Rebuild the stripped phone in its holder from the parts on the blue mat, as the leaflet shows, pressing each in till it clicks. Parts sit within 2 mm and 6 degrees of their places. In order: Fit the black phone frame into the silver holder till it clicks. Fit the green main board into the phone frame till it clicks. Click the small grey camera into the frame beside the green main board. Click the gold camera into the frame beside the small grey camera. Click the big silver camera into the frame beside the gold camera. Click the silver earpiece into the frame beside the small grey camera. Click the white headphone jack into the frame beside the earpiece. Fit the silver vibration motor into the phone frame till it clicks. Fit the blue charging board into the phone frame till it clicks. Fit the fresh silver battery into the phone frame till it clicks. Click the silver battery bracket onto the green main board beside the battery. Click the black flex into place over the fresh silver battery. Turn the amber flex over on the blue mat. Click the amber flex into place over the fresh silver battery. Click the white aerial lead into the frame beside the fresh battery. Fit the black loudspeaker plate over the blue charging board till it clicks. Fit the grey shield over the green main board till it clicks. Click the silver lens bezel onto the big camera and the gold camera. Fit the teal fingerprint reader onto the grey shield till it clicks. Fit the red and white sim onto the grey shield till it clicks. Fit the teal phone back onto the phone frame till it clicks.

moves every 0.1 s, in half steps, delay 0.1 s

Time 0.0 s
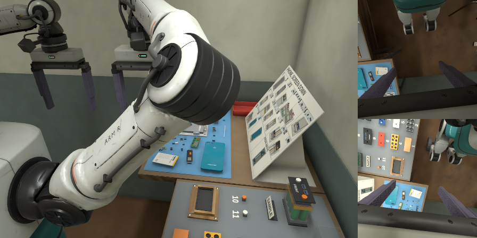C529 R480574386500600500401500513128e503525316 L416580413500600500401500513128e343526399

hold
B503500501
B511500504
B521500507
B532500511
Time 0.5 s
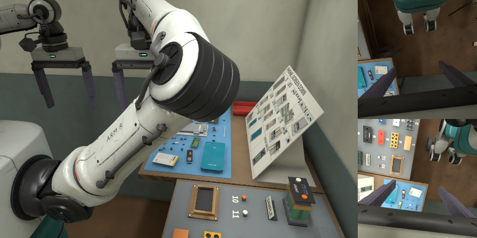C529 R480574391500600500401500512128e504525322 L415580418500600500401500512128e343526403

B541501514
B549501517
B556501519
B561501521
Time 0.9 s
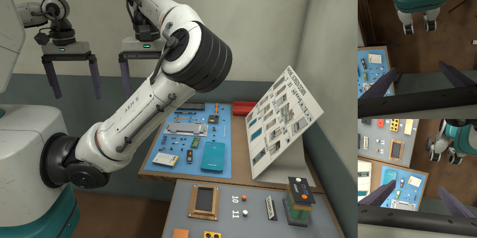C529 R478574413500600500400500508128e505525341 L413580436500600500400500508128e342526416

B564501522
R499500502 B565501523
B565502523
B564502522
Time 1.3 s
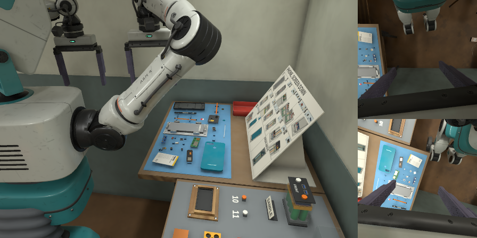C529 R475574447500600500400500501128e507525377 L408580467500600500400500501128e338526440

B560501520
B555501519
B548501517
B540500514
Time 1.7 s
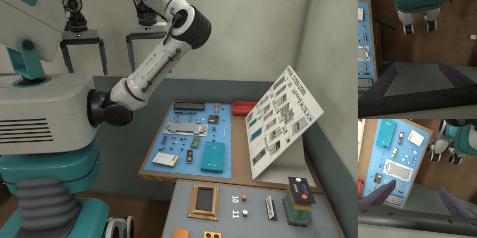C529 R469574482500600500400500494128e505524418 L401580496500600500400500494128e332526468

B530500510
B520500507
R501498496 B510500504
B503500500
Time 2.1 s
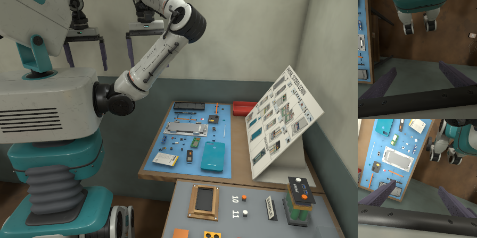C529 R467574493500600500400500492128e504524430 L398580506500600500400500491128e330526476

B499500494
B499500487
B500500481
B501500476
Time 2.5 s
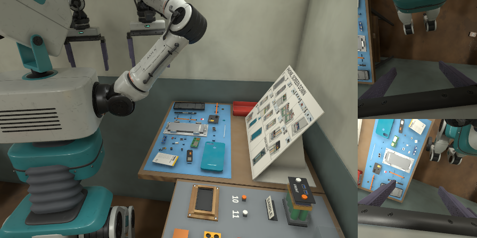C529 R469574490500600500400500495128e505525426 L401580506500600500400500495128e333526479

B501500471
R501500498 B500500465
B500500459
L503500500 B500500454
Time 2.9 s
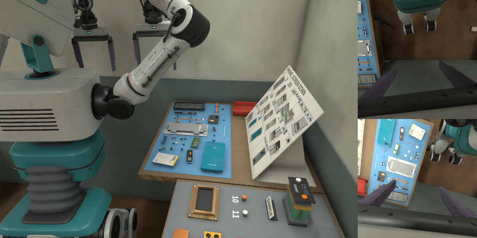C529 R476574483500600500400500504128e505525418 L410580504500600500400500504128e338526483

B500500449
B500500444
B500500440
B500500436
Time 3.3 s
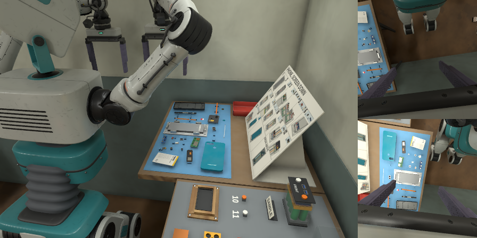C529 R487574465500600500403500523128e504525394 L427580499500600500403500523128e353526492

B500500432
R501500498 B500500429
B500500426
B500500424
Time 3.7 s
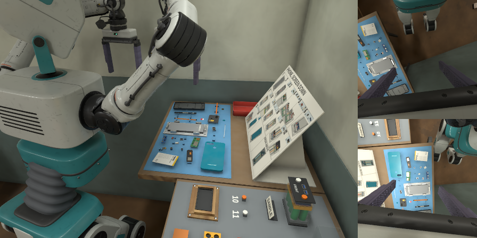C529 R496574446500600500409500541128e499525376 L442580491500600500409500541128e366526497

B500500421
B500500419
B500500418
B500500418
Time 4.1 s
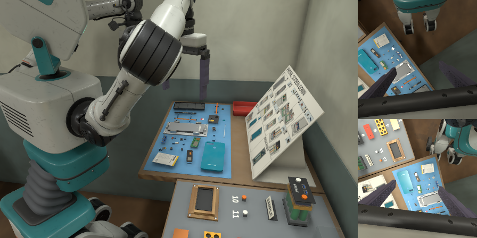C529 R501574419500600500422500562128e487525351 L460580476500600500421500562128e387526500

B500500417
B500500417
B500500417
B500500418
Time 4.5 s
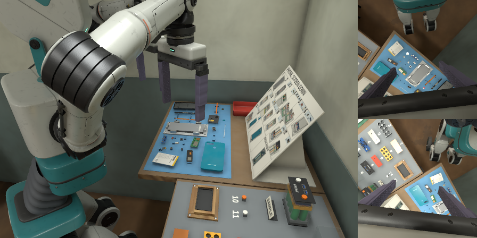C529 R498574391500600501440500580128e468525328 L473580456500600500440500580128e410526498

B500500419
B500500421
B500500423
B500500426
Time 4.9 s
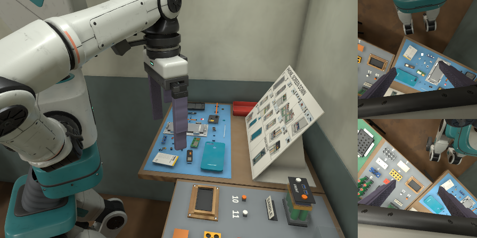C529 R490574365500600501462500592128e444525311 L481580434500600500461500592128e430526491

B500500429
B500500432
B500500435
B500500439
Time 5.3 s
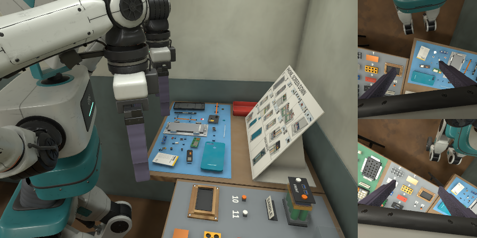C529 R475574342500600500485500599128e415525301 L484580411500600500485500599128e450526477

B500500444
B500500449
B500500453
R502500501 B500500458
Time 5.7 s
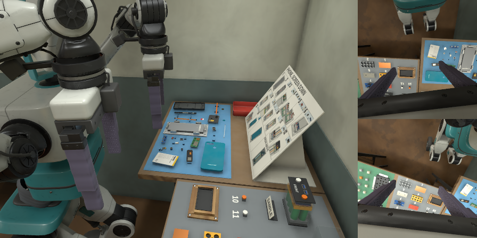C529 R462574330500600500502500600128e396525298 L482580396500600500501500600128e459526467

B500500464
B500500470
B500500475
L499500502 B500500481
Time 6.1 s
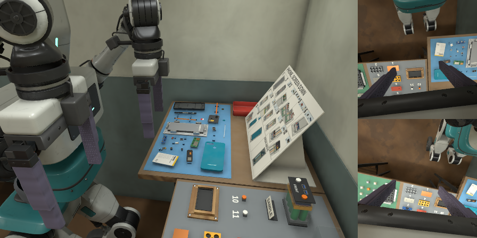C529 R454574323500600500511500599128e385525298 L480580387500600500511500599128e464526460

B500500487
R502500501 B500500493
L502500501
hold
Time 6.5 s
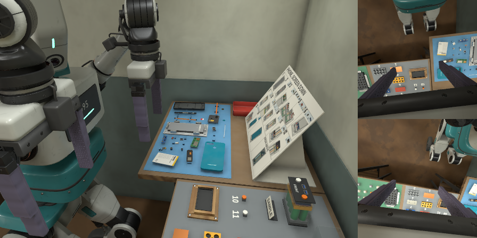C529 R452574321500600500514500599128e382525299 L479580385500600500513500599128e465526458

hold
hold
L502506518500488500466
L505512541500476500500
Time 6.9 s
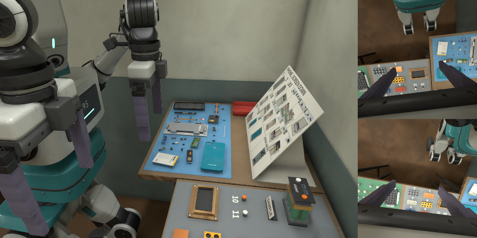C529 R452574321500600500514500599128e382525299 L480581387500600500510500600128e466526460

L512518565500462500500
L515524582500450500500
L515528592500444500500e489494588
L515528592500444500500e484494584
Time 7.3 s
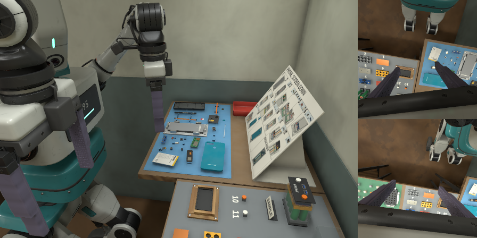C529 R452574321500600500514500599128e382525299 L483586404500600499474501597094e465525477

L513528591502446501500e482500580
L513530591502446501500e481504578
L513530591502444501500e477508577
L515528592500444500500e475512573
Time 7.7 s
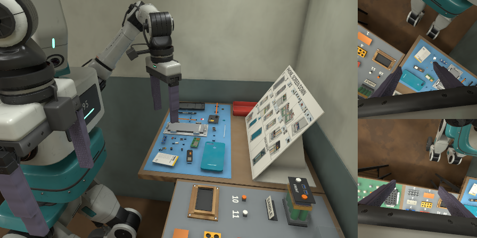C529 R452574321500600500514500599128e382525299 L486592422500600500441500581094e463525491

L515530592500444500500e471516571
L516530591502446501500e471518568
L516532591502446501500e472520563
L513532591502444501500e472526563
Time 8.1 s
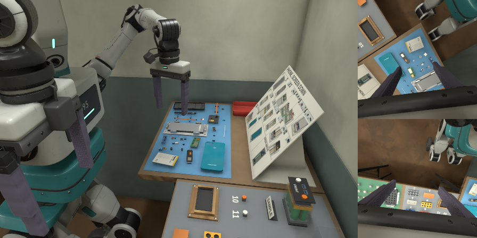C529 R452574321500600500514500599128e382525299 L490598442500600499413500549094e457529507

L513532591503444500500e478542565
L515532592503446500500e484560567
L516534591500446500500e480564565
L515536589500446500500e475562558
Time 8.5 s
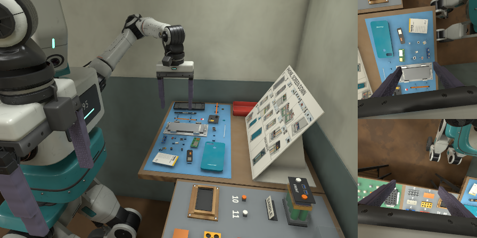C529 R452574321500600500514500599128e382525299 L494606462500600499400500508094e452539523

L515534592503444500500e473562552
L515534592503444500500e470556545
L515536592502446501500
L515538592502446501500
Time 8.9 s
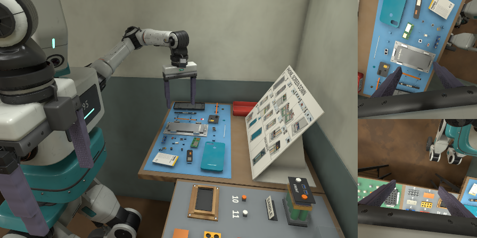C529 R452574321500600500514500599128e382525299 L497614482500600499406500465094e446552535

L516538591501444498500
L515536589501444498500
L513536591503446500500e476550520
L515538592502446501500e478548516
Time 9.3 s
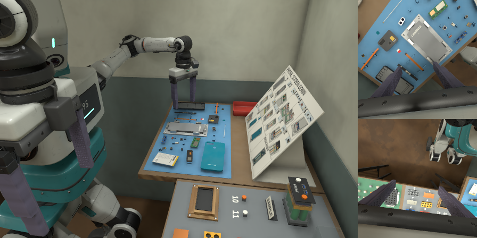C529 R452574321500600500514500599128e382525299 L501622503500600499429499429094e439563542

L515540592502446501500e479534512
L515538589503446500500
L515536585501448498500
L514534577501452498500
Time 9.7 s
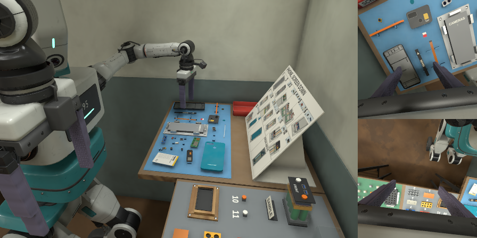C529 R452574321500600500514500599128e382525299 L505631523499600499465499406094e434572545

L510526559501464498500
L508516537503478500500
L504508518503490500500
hold
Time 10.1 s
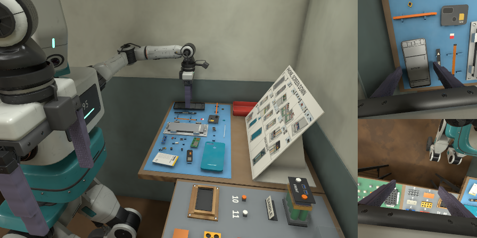C529 R452574321500600500514500599128e382525299 L507636534500600500488500401094e433574545

hold
hold
L502510497
L504522495
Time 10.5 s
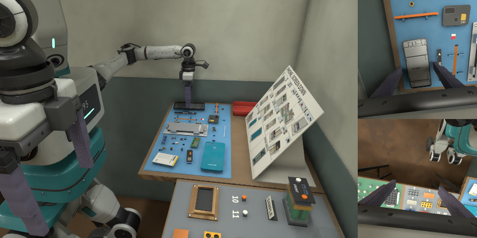C529 R452574321500600500514500599128e382525299 L507636534500600500488500401094e433574545

L502522497500502500500
L500514500
hold
L500502500
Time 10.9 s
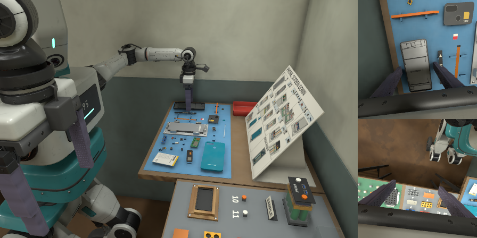C529 R452574321500600500514500599128e382525299 L507640534500600500488500401094e433574545

L501500498500500500477
L500500500
hold
hold
hold
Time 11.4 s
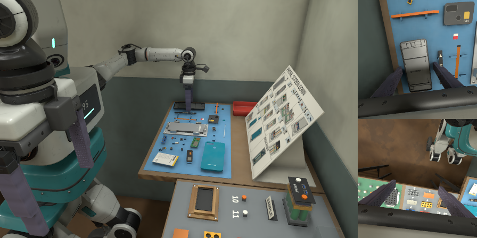C529 R452574321500600500514500599128e382525299 L507640534500600500487500401081e433574545

hold
L500498500
L500490500500500500496
L501482496
L498482479
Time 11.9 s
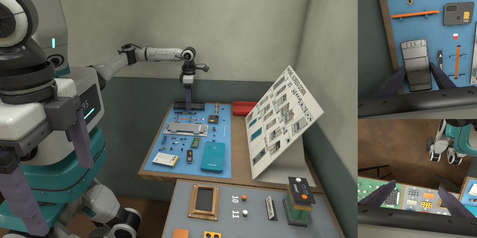C529 R452574322500600500514500599128e382525299 L507639534500600500487500401074e433574545

L497486456
L495486428500502500500
L493486404
L492488395499504502500
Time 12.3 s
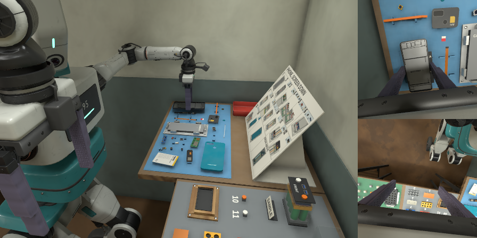C529 R452574322500600500514500599128e382525299 L507636524500600501487501401074e434573545

L492492395497504500500
L493498397
L493504397498502499500e541470478
L492508401
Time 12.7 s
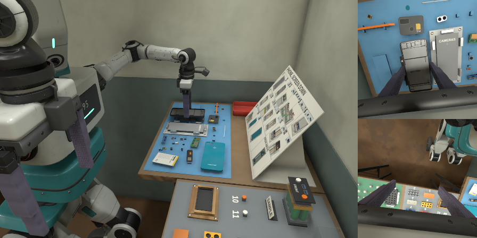C529 R452574322500600500514500599128e382525299 L504634501500600500485501401074e441569542

L493508411497502500500
L495510432497502500500
L497508456
L500502480500502500500
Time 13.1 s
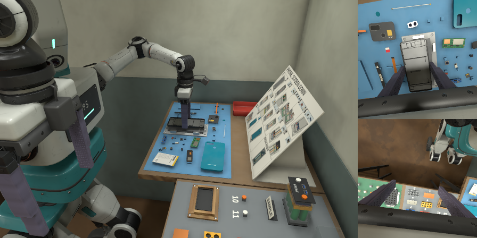C529 R452574321500600500514500599128e382525299 L502636482500600500483500401074e450563536

L499500494
L500500500
hold
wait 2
L502506501
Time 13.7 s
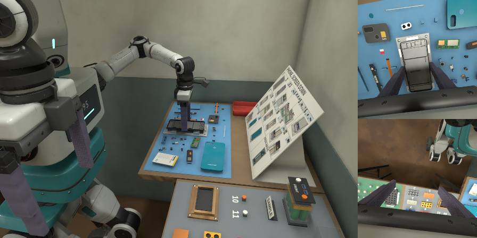C529 R452574321500600500514500599128e382525299 L502637479500600500483500402074e452563535

L502510501500500500510
L502506501500500500505
hold
L500502500
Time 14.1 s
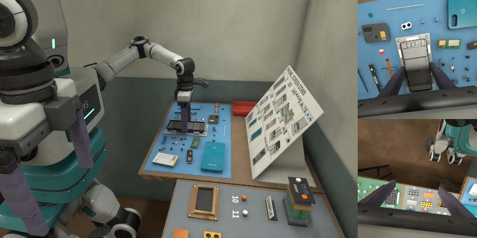C529 R452574321500600500514500599128e382525299 L502638479500600500483500402074e452563535

hold
hold
hold
L500492500
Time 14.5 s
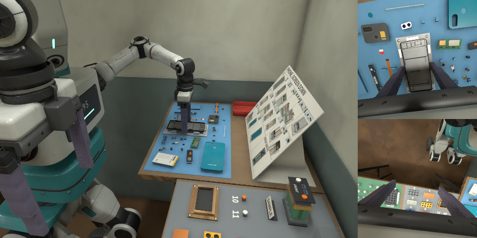C529 R452574321500600500514500599128e382525299 L502638479500600500483500402079e452563535

L500486500500500500460
L500490500500500500460
L500496500500500500490
L500498500500500500490
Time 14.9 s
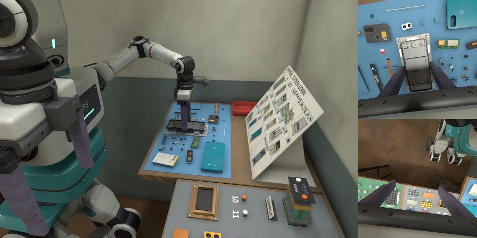C529 R452574321500600500514500599128e382525299 L502636479500600500483500402073e452563535

L500500500500500500490
L500508500
L500514500
L500516500
L500518500
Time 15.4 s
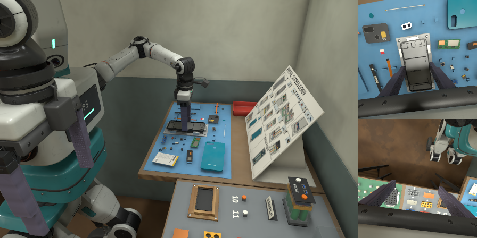C529 R452574321500600500514500599128e382525299 L502637479500600500483500402073e452563535

L500524500
L500530500
L500536500
L500540500
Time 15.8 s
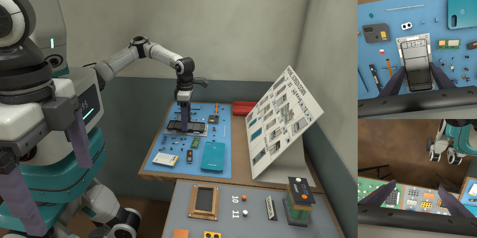C529 R451574321500600500514500599128e382525299 L502637479501600500483500402073e452563535

L499542502
hold
hold
L500524500e500496500
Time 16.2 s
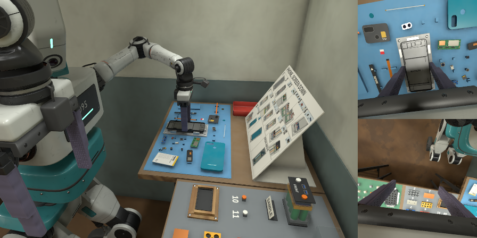C529 R451574321501600500514500599128e382525299 L502637479501600500483500401073e452564535

L500508500
L500498500
L500494500
L500492500
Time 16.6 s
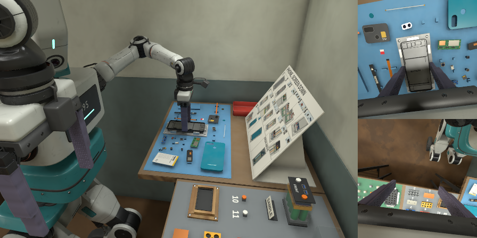C529 R452574321500600500514500599128e382525299 L502637480500600500483500402073e452562535

hold
hold
hold
L500502500502498497500
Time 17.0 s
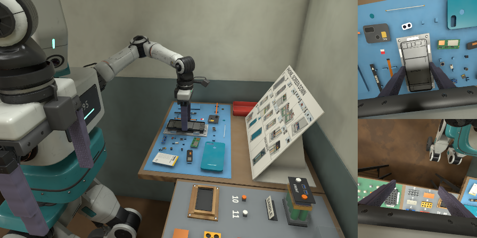C529 R452574321500600500514500599128e382525299 L502636480500600500483500402073e452562535

L500502500504498495500
L500504500
L500506500
L500506500
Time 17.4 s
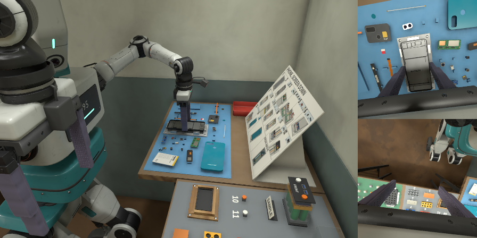C529 R452574321500600500514500599128e382525299 L502637480502600502483502401073e452562535

L500506500500500500510
L500506500500500500507
hold
hold
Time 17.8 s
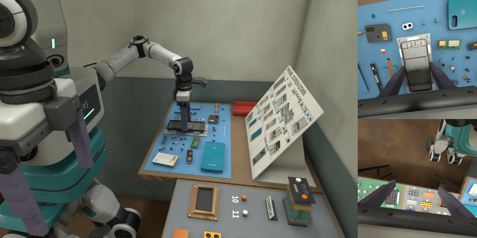C529 R452574321500600500514500599128e382525299 L502637480502600502484502401079e452562535

L500502500
L500492500498500503500
L500486500495500504500
L501490498496500502500
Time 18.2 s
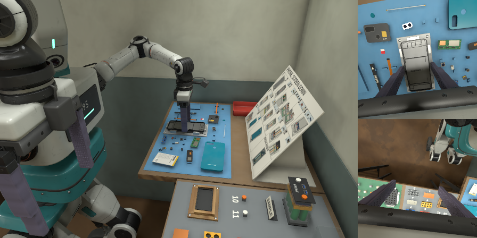C529 R452574321500600500514500599128e382525299 L502637480501600501483501401080e452562535

L498498499499500502500
hold
hold
L500500500500500500460
L500500500500500500460
L500500500500500500460
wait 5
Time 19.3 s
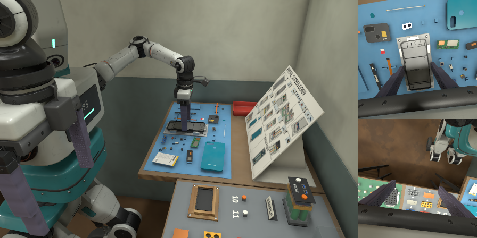C529 R452574321500600500514500599128e382525299 L502636479500600500483500401080e452562535

L500500500500500500460
L500500500500500500460
L500500500500500500460
hold
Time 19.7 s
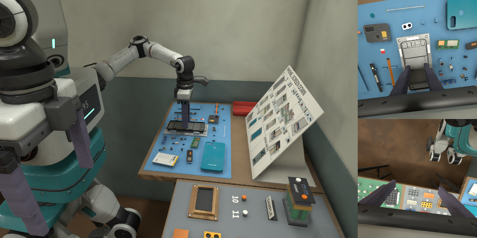C529 R452574321500600500514500599128e382525299 L502636479500600500484500401040e452562535

hold
hold
L500502500
L500508500
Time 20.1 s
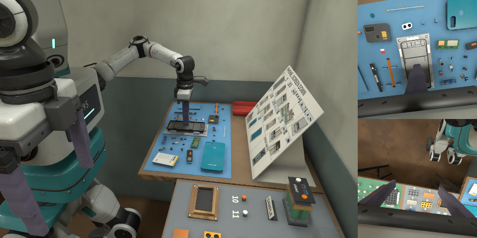C529 R452574321500600500514500599128e382525299 L502636479500600500483500401000e452562535

L500516500
L502518501
L500516500
L500520500
